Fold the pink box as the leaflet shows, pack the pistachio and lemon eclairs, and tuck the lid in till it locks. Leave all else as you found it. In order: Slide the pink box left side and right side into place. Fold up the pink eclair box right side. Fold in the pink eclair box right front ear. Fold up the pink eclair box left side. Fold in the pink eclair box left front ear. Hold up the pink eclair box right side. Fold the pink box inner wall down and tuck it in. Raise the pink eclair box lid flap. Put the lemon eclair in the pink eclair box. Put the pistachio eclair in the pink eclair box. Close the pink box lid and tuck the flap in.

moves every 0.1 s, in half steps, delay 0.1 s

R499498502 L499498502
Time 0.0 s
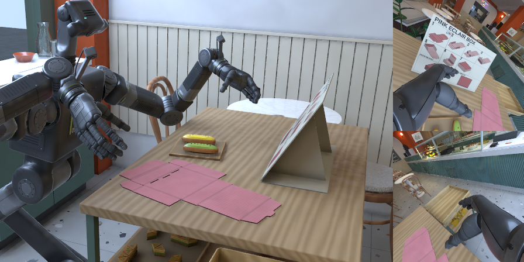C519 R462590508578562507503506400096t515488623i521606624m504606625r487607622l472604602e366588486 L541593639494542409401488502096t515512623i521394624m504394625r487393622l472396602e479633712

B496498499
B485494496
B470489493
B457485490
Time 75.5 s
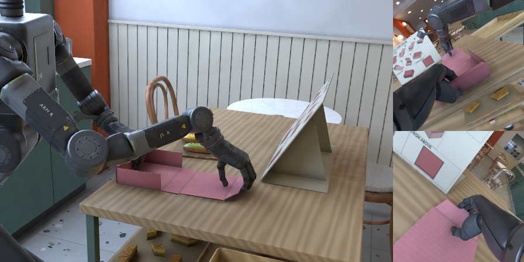C519 R532639559515598511598487484032t515529623i521578625m504574625r488574622l472574609e435607514 L456638585515596477410523538004t515458622i519439624m505439623r487440621l472439609e413621680

R482502508496504461500t501506499
R477494508497502476500t499486503i500497500m500502501r500502500l500503500 Lt501476488i501520491m499503498r500501500
R475488509i501497500l501504500
R504500500501500503500i501495500 L498498499500500500500
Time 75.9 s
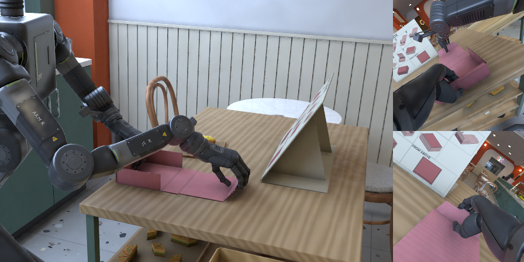C519 R529638560532594509594470483038t515524624i521579626m504574625r487574622l472576609e428613512 L456638585511597478410519538004t516459623i523440624m504440623r487441621l472439609e414620679

Rl500501500 L498498499i498518492m500503499r500502499
Ri500493500
Rt500499500i500496499l500499500
Ri500496499
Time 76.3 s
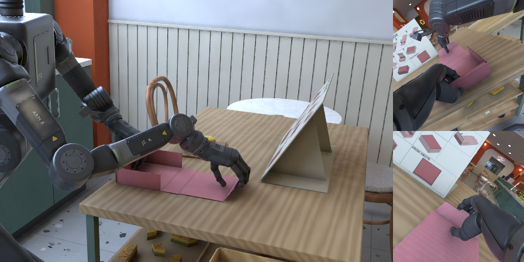C519 R531638559530595509594472482040t515520624i521575626m504575626r487575622l472577609e430612513 L456638585511597478409518538004t516458623i523439625m504439623r487441621l472439609e414620679

R494504499
R477500506497500496500 L503498499
R460498511498500495500 L504500497499502497500
R457498513
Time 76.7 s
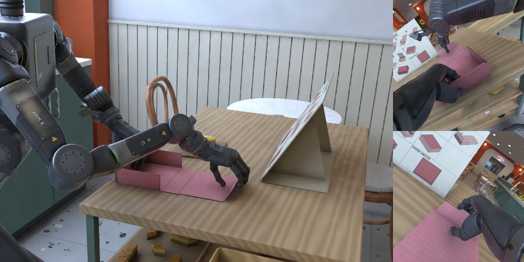C519 R529638560531595509594471482040t515520624i521576625m504575626r487575622l473577609e427613512 L456638585510597478409518538004t516458623i523440624m504440623r487441620l472439609e414620679

R465502511 L503500499
R469506511i499494499 L503500499500500500500
R474508511i499493499m500499499
Rm500498499
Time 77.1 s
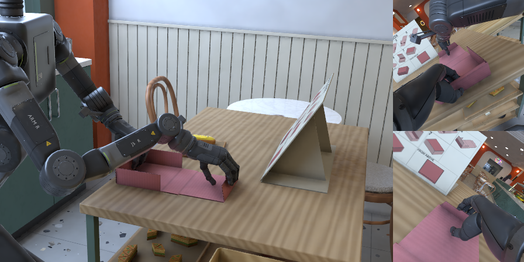C519 R522638562533594509593469482040t515521624i521576625m504576626r487575622l473577609e424616511 L456638584511597478410519539004t516458623i523440624m504440623r487441620l472439609e414620679

R491506504i500492499
Rt500495501
Rt500494501m500498500
Rt500493501m500498500
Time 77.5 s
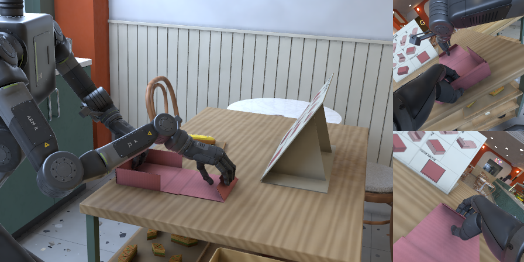C519 R521638562533594509593469482036t515524624i521574625m504575625r487575622l473577609e423616511 L456638584511597478410519539004t516458623i523440624m504440623r487441620l472439609e414620679

Rt500492501
Rt501491501m500498500
R497502501t500495501i500496500m500499500r500498500l500499500 Lt498476488i497519491m501502499
R497482501t500501501i500499500r500495500l500496500
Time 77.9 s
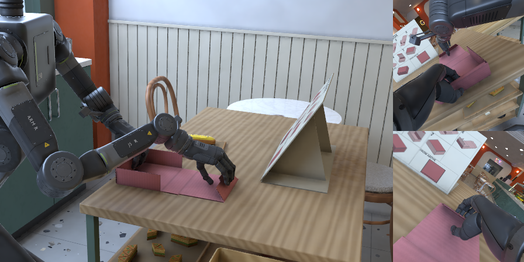C519 R521638562533594509594469482037t515522624i521574625m504574625r487575622l473576609e423616511 L456638584511597478410519539004t516458623i523440624m504440623r487441620l472439609e414620679

R496456503t500503501i501500500r500495500l500496500 L504498500501500503500
R492444502501488498500t500505500m500500499r500495500l500495500e511480474
R483454502503474499500t500504499i500497500m500498500r500497500
R470474500506458501500t501517495i499490498m500494499r500497499
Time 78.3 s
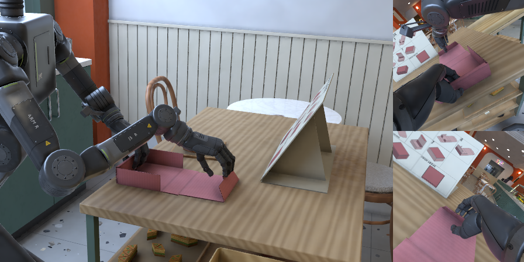C519 R520630563532594512595469489033t515526625i521574625m504574625r487570622l473571609e425613507 L457638584510597478409517539004t516458623i523440624m504439623r487440620l472439609e415620679

R462486503509446500500t503530489i499482496m500489498r500495499l500498500
R458496502510440498500t504531487i499481495m500489497r500495499
R460500503512438499500t502520491i500487496m500491498
R459502505512436499500t498477508i501507503m500502502r500501501
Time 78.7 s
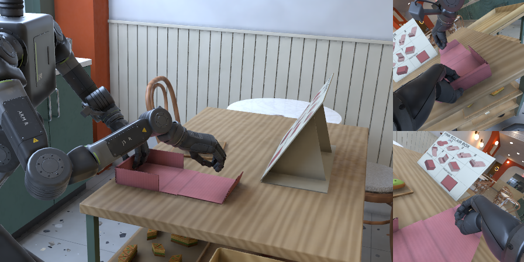C519 R512629564524593528592469524000t517552616i521559623m504562623r487564621l473569609e420607493 L457638584510597479409518539004t515458623i523440624m504439623r487440621l472439609e415620679

R461500504512438499500
R462502503512438499500i500506502e498458461
R465500502511440501500r500501500e501482485
R469506504512442499500 Lt500476489i497520491m500503500l501501500
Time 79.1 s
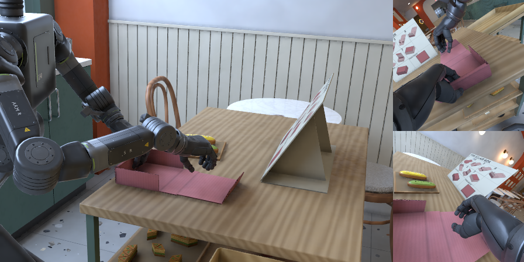C519 R504630565509591541575466557023t515528624i521566625m504566625r487566622l473569609e420598484 L457638584510597479409518539004t515458623i523440624m504439623r487440621l472439609e415620679

R472512506512450499500
R481530506507466499500
R488548505 Lt501475488i500522490m500504498l501503499
R494550503500496500500 L504488500502500508500
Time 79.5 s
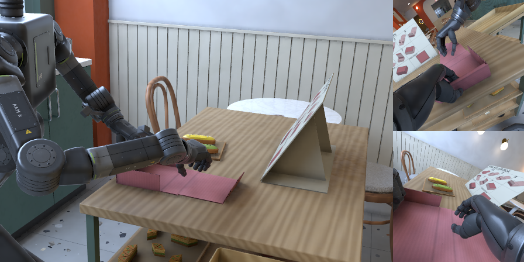C519 R499635566499588547559463572023t515528624i521566625m504566625r487567622l473569609e420602487 L457638584510597478410518539004t513458623i518439624m504439624r487440621l473439609e415620679

R496538503 L510472498505500516500
R499520502 L519450494510500528500t504475488i503523490m500504499l500501500
Rt499497501 L527436492512500536500
R498514504t499495501 L539430487513500543500
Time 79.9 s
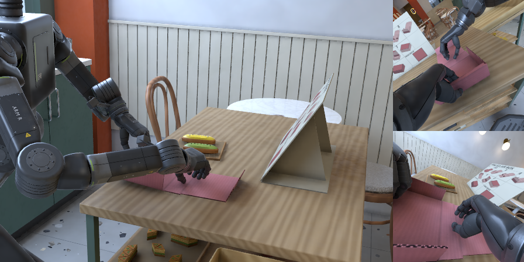C519 R499639566499588547559462571018t516533623i521566625m504566625r487567622l473569609e419603489 L460629584490598485408496539004t517459623i526440624m504441624r487442620l473441609e425617672

Rt499493502 L545430483514502546500t499473487i495520491m500502499l500499500e591436435
Rt499491502 L551436482515502544500e596414447
Rt499490503 L560440482513502543500e593398457
Rt500488503 L567448481513500543500t502473487i501522490r501502500l500501500e583394458
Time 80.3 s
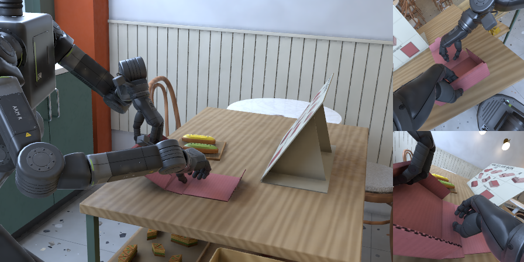C519 R499639566500588547559462571017t514534623i521566625m504566625r487567622l473569609e419603489 L466619581464593495413468538004t513459623i517440624m504440624r487441620l473440609e442602661

Rt500487503 L572454480513500543500e572390454
Rt501486503 L573464478513500543500e560390443
Rt501485503 L573470473513500543500i497521490r500503499l500499500e547390432
Rt501485502 L554478479509498530500e528422443
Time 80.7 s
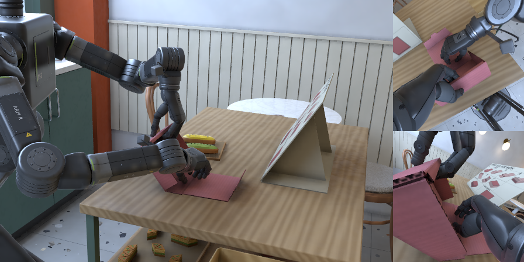C519 R499639566500588547559462571020t514531624i521566625m504566625r487567622l473569609e420603489 L479611577437578503427440533005t515459623i522439625m504440624r488442621l473440609e454581650

R495516502t501484502
Lt503474487i502523489l501503499
Rt500482502
hold
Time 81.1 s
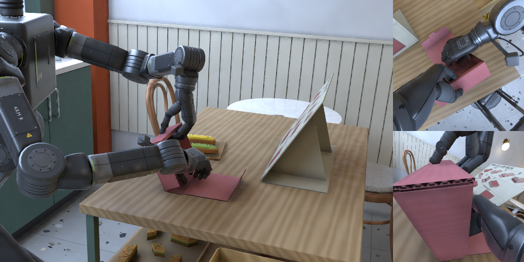C519 R500639566500588547559462571021t516530624i521566625m504566625r487567622l473569609e420603489 L482610576432573505431434531005t519460624i528440625m504440623r487442621l473440609e456576646

Rt500482502i500501500m500501500r500501500l500501500 Lt497472487i492519492l500501500
R498504499t500475501i500507500m500507500r500507500l500506500
R503484495t500468500i500512500m500512500r500511500l500511500 Lt495472486i492521490m501500500
R508458472t499460498i500516500m500516500r500515500l500515500
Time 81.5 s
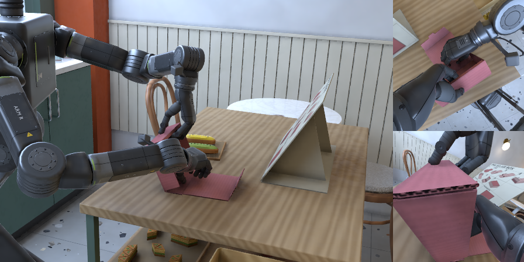C519 R500636565499588547559463572050t517510625i521575625m504575625r487576622l473578610e420603489 L482610575432574505431435532005t515458623i520438625m504439624r487441621l472440609e456576646

R508438443t498467496r500512500 Lt500474487i499524489m501503499r501504499l503501500
R504422420t500483496l500506500 L497498505498500495500i500525489m500505499l501501500
R494420413t501495498 L489500508498500492500e500502521
R488432416500510500500t500499499l500501500 L474508515494498481500t506470486i503519491m500505498l499504499e499506554
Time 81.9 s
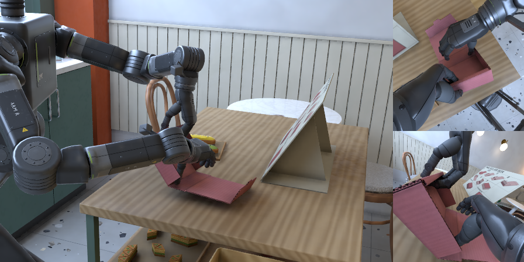C519 R501625553499588547559463571079t518489622i521584625m504584625r487585622l472587610e418596481 L481610575434575504430437533004t511462624i522446623m505441624r488439622l474435610e456577647

R481450429501526503500t498502500 L454518523490498468500t507467485i498513494m500503498r500507497l497506499e492518579
R473466445502542505500t498509501 L439528524486498458500t508465483i495510495
R470474454500552504500t498516503e428442435 L436532522485500456500t507465483
R468480458500558504500t499516502e428434439 L441540521486498458500t507467484i497516492l499501500e464556567
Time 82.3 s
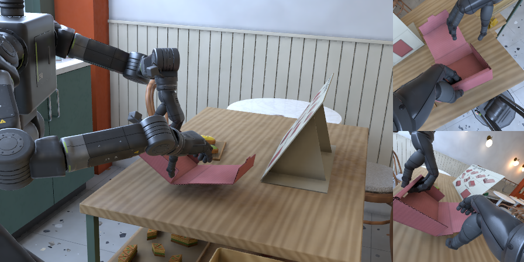C519 R497617539511588545578465551069t515500624i521584625m504584625r487585622l472587609e407587470 L471616579458591496415463537004t514459624i522440625m504440624r487442621l471441609e453582664

R466482462503558504500t500512501e431444452 L448546517486500458500t506471485i498521490m500504498l499500500e460560558
R464484465503556504500e435468470 L454552514486500458500
R464486465503556504500e437494482 L458556514486500458500
R467484464502558505500e442504490 L466556513485500460500i501522490l502500500
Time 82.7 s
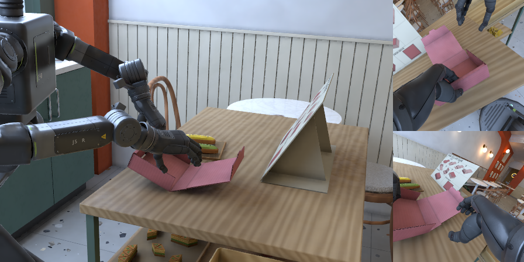C519 R490614531525588540592466517060t515509624i521584625m504584625r487585622l473587609e393580463 L464627582485598487408491539004t513459624i518440624m504440623r487443620l471440609e444593675

R467486464502558505500e452514497 L474554511488500464500
R474484468501550503500e464512499 L480548508490500468500
R486492479500530500500 L486546506491500470500t507471486r500503499l500501500
R498496492 L491538504492500477500
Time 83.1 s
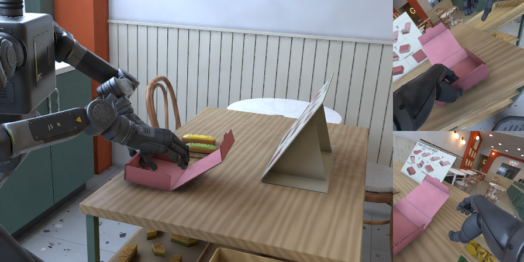C519 R486612526534588533594467491060t515509624i521584625m504584625r487585622l473587609e386582462 L461637583506598480409514539004t514459624i519440624m504441623r487443620l473441609e435602681

R502500501499502502500
hold
R502500501 L501504503
hold
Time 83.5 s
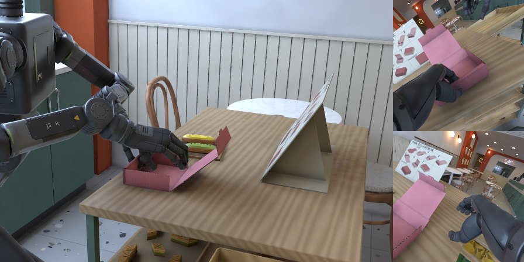C519 R486612526534588533594468491060t515509624i521584625m504584625r487585622l473587609e386582462 L461638583509597478410518539004t514459624i519440624m504441623r487443620l473441609e433604682

hold
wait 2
R502500505
hold
hold
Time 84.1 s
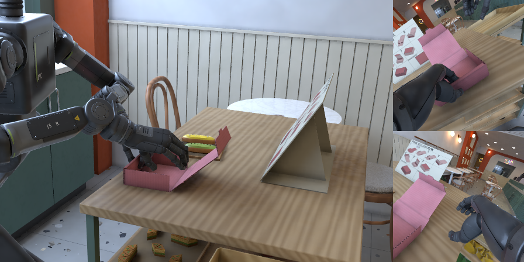C519 R487612526533588533594468491060t515509624i521584625m504584625r487585622l473587609e386583463 L461638583509597478410518539004t514459624i519440624m504441623r487443620l473441609e433604682

Lt507470485i501522490m500503499
hold
L499498502500500500500
Li497521491
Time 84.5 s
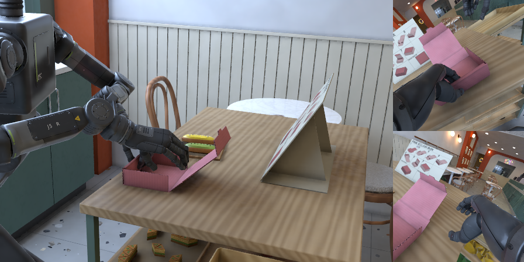C519 R487612526533588532594468491060t515509624i521584625m504584625r487585622l473587609e386583462 L460638583509597478409518539004t516460624i523441624m504441623r487442621l473441609e433604682

hold
hold
Lt506470485i502524489m500504499l500502500
L501500503t504478490i503518493m500503499r500502499l500501500
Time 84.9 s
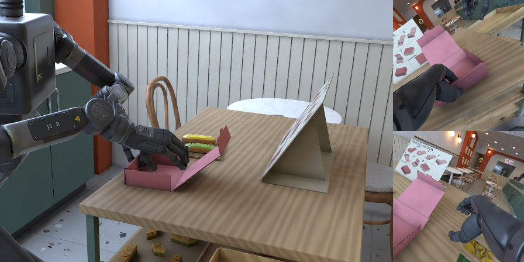C519 R487612526533588532594468491060t515509624i521584625m504584625r487585622l473587609e386583462 L460638583509597478410517539004t515459624i518440625m504441624r487443620l473442609e433604682

L502502501t501494498i501505499m500501500r500501500
L502504501t499501500i499500500m500499500r500499500l500498500
Lt499501500i498499500m500498500r500498500l500497500
L501504503t500501500i499498500m500497500r500497500l500496500
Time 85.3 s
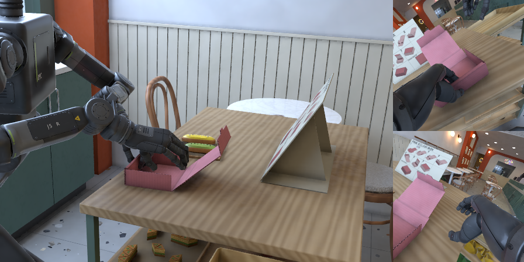C519 R486612526534588532594468491060t515509624i521584625m504584625r487585622l473587609e386583462 L461638582509597478410518539007t515461624i518438625m504440624r487442620l473441609e433604682

Lt500502500i499498500m500497500r500496500l500497500
Lt500508500i500494500m500493501r500493501l500492500
L499500502501500498500t500518500i501487500m500487501r500489501l499488500
Lt500519500i503484500m500484501r500488501l499485500
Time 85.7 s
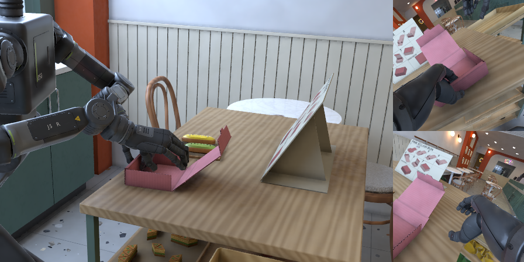C519 R487612526533588532594468491060t515509624i521584625m504584625r487585622l473587609e386583462 L461639583510597478410518539031t515474624i518428625m504428625r487432621l472429609e432605682

Li503490500m500490501r500489500l500489500
Li502497500m500497500
Li501502500m500501500r500496500
hold
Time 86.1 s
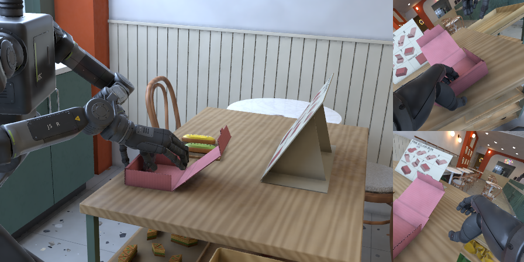C519 R487612526533588532594468491060t515509624i521584625m504584625r487585622l473587609e386583462 L461639583510597478410518539045t515483624i521423625m504423625r487423621l473421609e432605682

hold
L501494503
L501480503
L501462503
L499444502
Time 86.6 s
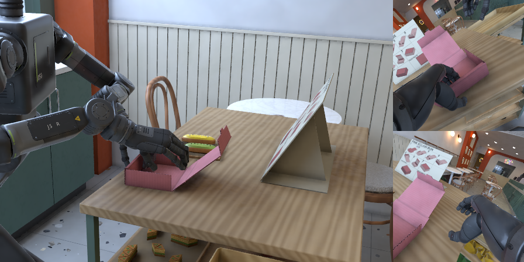C519 R487612526533588532594468491060t515509624i521584625m504584625r487585622l473587609e386583462 L461634583510597478410518539045t515483624i521423625m504423625r487423621l473421609e433604682

L499430502e530472491
L502418505e534462491
L510416515500494500500e531462496
L525438534496474498500e512480502
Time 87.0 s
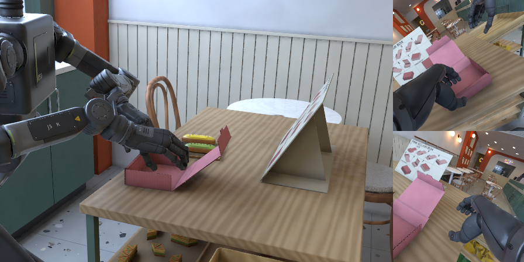C519 R487612526534588532594468491060t515509624i521584625m504584625r487585622l473587609e386583462 L462619584511597478409518536045t515483624i521423625m504423625r487423621l473421609e439597681

L538466556491452495500e494502508
L547490573488438493500e481518515
L552498580488434493500e479520514
L557502580488434493500e479518509
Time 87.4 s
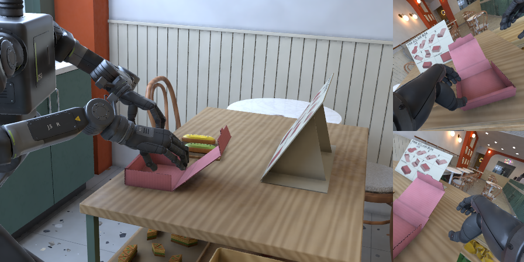C519 R487612526533588532594468491060t515509624i521584625m504584625r487585622l473587609e386583462 L470616596522595477403523501045t515483624i521423625m504423625r487423621l473421609e437599684

L559504581489432492500e482518504
L559504581489432492500e487516500
L557504580489432492500e492516494
L559502581488432493500e494514490
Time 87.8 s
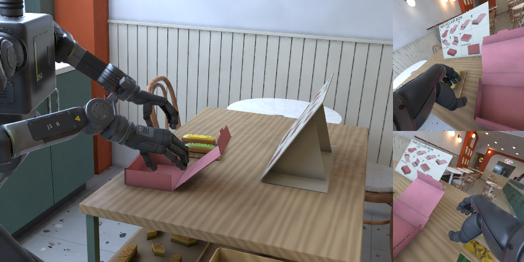C519 R487612526533588532594468491060t515509624i521584625m504584625r487585622l473587609e386583462 L484617613537591484416525452045t515483624i521423625m504423625r487423621l473421609e434602684

L556504578489434494500e499512486
L553502571490440493500e501508485
L548502562490446493500e494524472
L550500563490444493500e468566437
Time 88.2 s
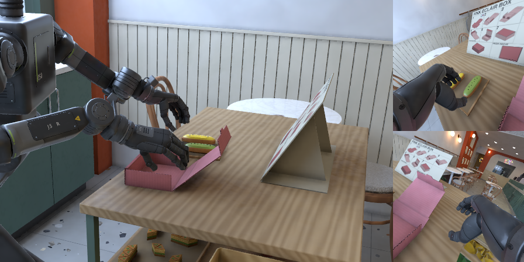C519 R487612526533588532594468491060t515509624i521584625m504584625r487585622l473587609e386583462 L495617627546589493443523421045t515483624i521423625m504423625r487423621l473421609e433605681

L553502571489440494500e454584408
L555504579489434494500e465566400
L559504581490432493500e491532411
L548504564492446494500e504512432
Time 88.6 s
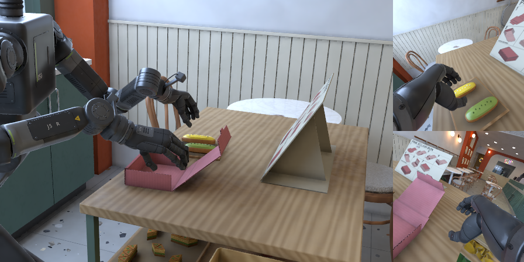C519 R487612526533588532594468491060t515509624i521584625m504584625r487585622l473587609e386583462 L506618642548587507482518403045t515483624i521423625m504423625r487423621l473421609e427617664

L526502536496470495500
hold
hold
hold
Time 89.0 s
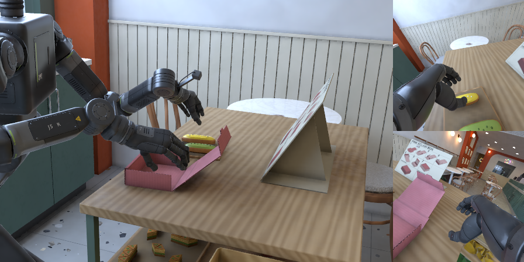C519 R487612526533588532594468491060t515509624i521584625m504584625r487585622l473587609e386583462 L508618645549587510490517402045t515483624i521423625m504423625r487423621l473421609e428617659

hold
L499500502
L500500504
L502502505
hold
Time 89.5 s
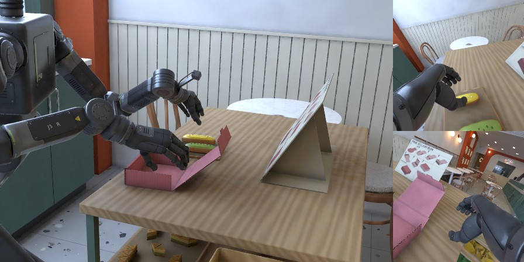C519 R487612526533588532594468491060t515509624i521584625m504584625r487585622l473587609e386583462 L508618645549587510490517402045t515483624i521423625m504423625r487423621l473421609e428617660

hold
hold
L498520504t500503500i500497500m500497500r501497500l500497500
L499544506t500506500i500495500m500495500r501494500l500495500
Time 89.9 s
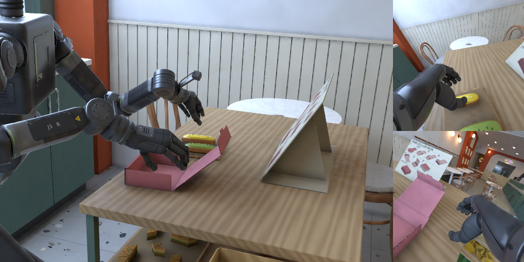C519 R487612526533588532594468491060t515509624i521584625m504584625r487585622l473587609e386583462 L508621645549587510490517402048t515485624i521421625m504421625r488421621l473419609e427618660

L499558506500502500500t500505500r500495500l500495500
L499552506
L500546504
L501542503
